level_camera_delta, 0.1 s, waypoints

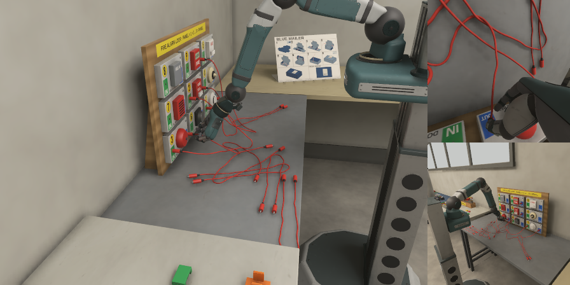R -84 555 1192, -69 44 58, -15 70 -70, 11, tips 15 29 124, 15 65 125, 6 43 74. Base. Camera 1442, -2 45 89, 100 4 0

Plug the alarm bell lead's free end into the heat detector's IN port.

R563487477500501501499t500500500i501500500m500500500 B500500500
